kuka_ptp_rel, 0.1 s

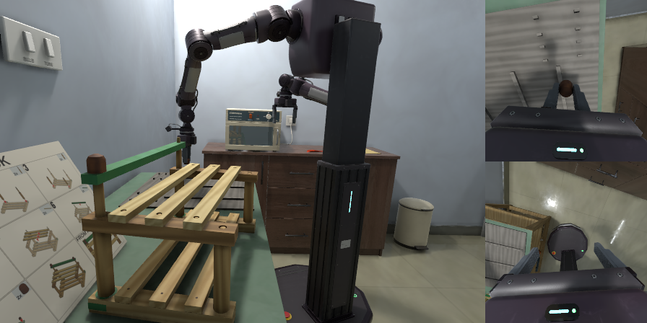R joints 2 0 -37 112 5 -113 32, 376 -13 282, 0 0 -100, 0 -100 0, 110. L joints 46 69 -89 71 -46 -2 -32, 370 512 96, 0 1 -100, 83 -55 -1, 27. Torso joints 927. Base. Camera -927 755 367, 91 -37 -21, -37 -93 3

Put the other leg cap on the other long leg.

R: PTP_REL {A1 0.00, A2 -0.02, A3 0.06, A4 -0.03, A5 0.00, A6 0.01, A7 -0.05}
L: PTP_REL {A1 -1.04, A2 5.04, A3 -0.17, A4 5.50, A5 1.24, A6 -0.43, A7 -1.28}
L: GRIP(1.1)
